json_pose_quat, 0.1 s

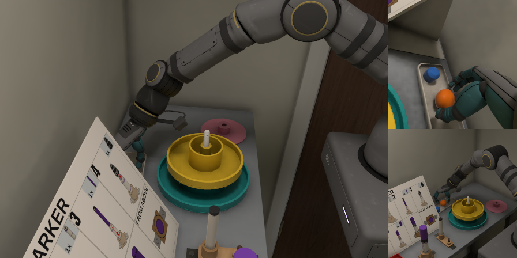R 610 -12 36, 0 0 -100, 77 64 0, 47, tips 12 9 105, 18 69 105, 3 69 105. Base. Camera 442 597 593, 3 -81 -58, -100 -8 5
{"arm": {"position": [0.610, -0.012, 0.036], "rotation": [0.001, -0.422, -0.906, -0.002], "gripper": 0.047, "thumb": [0.012, 0.009, 0.105], "index": [0.018, 0.069, 0.105], "middle": [0.003, 0.069, 0.105]}, "base": [0.000, 0.000, 0.000]}

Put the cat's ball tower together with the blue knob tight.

{"arm": {"position": [0.610, -0.011, 0.030], "gripper": 0.039, "thumb": [0.012, 0.013, 0.105], "index": [0.018, 0.064, 0.105], "middle": [0.003, 0.065, 0.105]}}
